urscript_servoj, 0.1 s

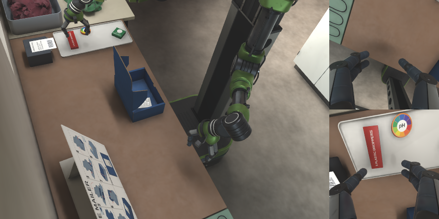R joints 20 21 65 11 -50 159, 620 -401 88, -5 -2 -100, -100 7 5, 77, tips 0 -48 145, 12 46 147, -12 47 147. L joints 48 0 106 43 -112 73, 397 450 176, 17 6 -98, 35 -94 0, 66, tips 0 42 146, 12 -41 147, -12 -41 147. Torso joints 772. Base. Camera 885 843 1223, -35 -47 -81, -90 42 14
servoj([0.3444, 0.3639, 1.1392, 0.1944, -0.8751, 2.7813]) # right
rq_move(99) # right
set_thumb([0.000, -0.048, 0.145]) # right
set_index([0.012, 0.046, 0.147]) # right
set_middle([-0.012, 0.047, 0.147]) # right
servoj([0.8403, 0.0018, 1.8479, 0.7539, -1.9606, 1.2757]) # left
rq_move(122) # left
set_thumb([0.000, 0.042, 0.146]) # left
set_index([0.012, -0.041, 0.147]) # left
set_middle([-0.012, -0.041, 0.147]) # left
set_torso([0.772])
set_base([0.000, 0.000, 0.0000])

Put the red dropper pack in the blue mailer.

servoj([0.3704, 0.4658, 0.9161, 0.2070, -0.7185, 2.7697]) # right
rq_move(98) # right
set_index([0.012, 0.047, 0.147]) # right
servoj([0.8420, 0.0012, 1.8489, 0.7541, -1.9619, 1.2748]) # left
set_base([0.000, 0.000, 0.0001])
